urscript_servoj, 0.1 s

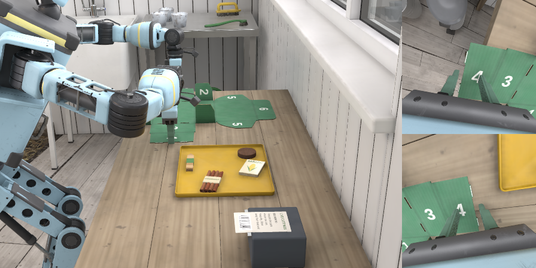R joints 104 48 -79 114 79 -86 78, 472 -190 20, 2 11 -99, -23 -97 -11, 45. L joints 108 46 -79 76 86 -87 16, 600 324 19, -3 -11 -99, -23 -97 11, 45. Torso joints 331. Base. Camera 204 -1667 669, 22 89 -40, 97 -25 -3
servoj([1.8140, 0.8354, -1.3833, 1.9939, 1.3861, -1.4993, 1.3654]) # right
rq_move(151) # right
servoj([1.8873, 0.8015, -1.3702, 1.3286, 1.5083, -1.5253, 0.2726]) # left
rq_move(150) # left
set_torso([0.331])
set_base([0.000, 0.000, 0.0000])

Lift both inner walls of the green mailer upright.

servoj([1.8030, 0.8150, -1.3895, 1.9819, 1.3696, -1.4922, 1.3732]) # right
servoj([1.8742, 0.7940, -1.3710, 1.3372, 1.5004, -1.5142, 0.2873]) # left
